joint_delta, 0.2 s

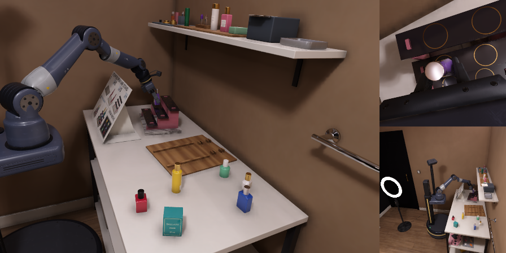R joints -20 60 52 -24 48 52, 729 168 136, 46 -16 -87, -32 -95 1, 40. Torso joints 499. Base. Camera 8 -1103 605, 56 73 -40, 81 -58 7

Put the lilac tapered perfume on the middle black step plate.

R502508494500497499490 B500500500
